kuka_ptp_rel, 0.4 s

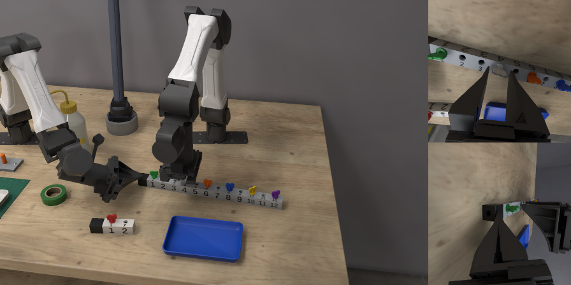R joints 40 29 118 -12 39 52, 281 88 32, -17 88 -45, -8 44 89, 0. L joints 18 9 112 58 90 8, 307 215 45, 1 0 -100, 17 99 0, 32. Camera 1117 256 710, -82 3 -57, 3 100 1

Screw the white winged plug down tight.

L: PTP_REL {A1 -6.59, A2 -4.42, A3 4.95, A4 -0.46, A5 -0.12, A6 44.76}
